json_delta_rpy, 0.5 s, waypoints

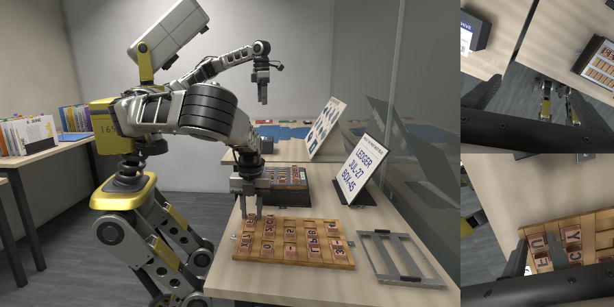R 339 -196 791, 0 0 -100, 97 -24 0, 33. L 447 276 1067, 0 0 -100, 0 -100 0, 110. Base. Camera 275 -892 1183, 2 96 -28, 100 -3 -5

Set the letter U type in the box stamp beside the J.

{"right": {"position": {"x": 0.4, "y": 1.0, "z": 0.4}, "rotation": {"roll": 0.1, "pitch": -0.1, "yaw": 0.0}, "grip": 0.00}, "left": {"position": {"x": 0.0, "y": 0.1, "z": -0.1}}, "base": {"forward": -0.2, "left": 0.0, "turn_left": 0.0}}
